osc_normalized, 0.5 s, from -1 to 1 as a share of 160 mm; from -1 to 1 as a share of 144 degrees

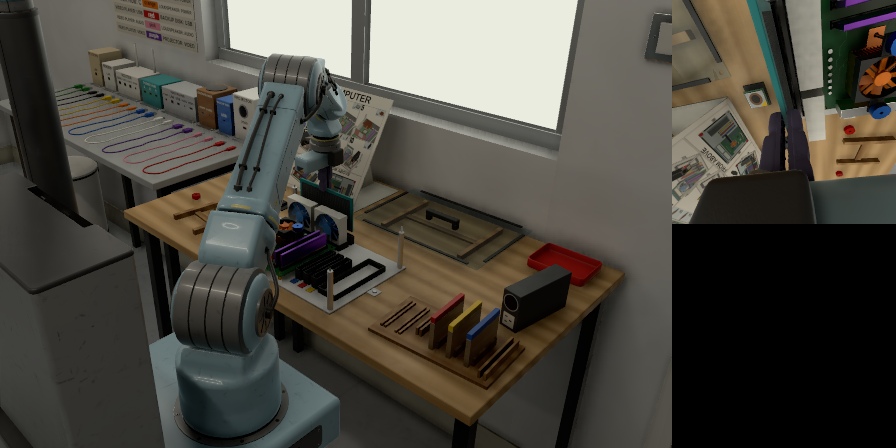R 613 353 129, 1 -1 -100, -100 0 -1, 3. Base. Camera -359 -614 742, 64 61 -46, 69 -72 0

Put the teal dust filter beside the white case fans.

[0.002, 0.002, -0.037, 0.000, 0.000, 0.000, 1.00, 0.000, 0.000, 0.000]
